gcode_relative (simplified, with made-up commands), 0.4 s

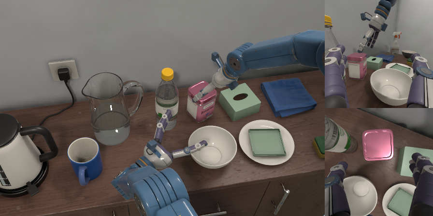R 694 -275 171, 40 -2 -91, -6 -100 0, 126, tips 0 -73 145, 12 72 146, -12 72 147. L 621 -84 182, 8 -97 22, -100 -8 0, 126, tips 0 75 145, 12 -74 147, -12 -74 147. Camera 150 376 1074, 50 -40 -77, -62 -78 0

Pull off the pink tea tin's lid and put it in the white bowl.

T1 G91 G1 X3.4 Y1.8 Z0.8 A-0.5 B-0.4 C0.4 S126.1
